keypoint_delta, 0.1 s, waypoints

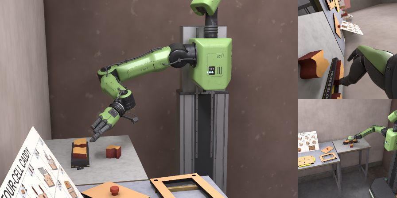R -211 393 1372, -67 70 -23, 5 -27 -96, 44, tips 15 6 124, 15 87 125, 6 43 74, -10 40 66. Base. Camera 474, 0 17 98, 100 1 0

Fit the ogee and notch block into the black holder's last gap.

R509507500493490467522501479t500500500i500499500m500501499r500500499 B500500501
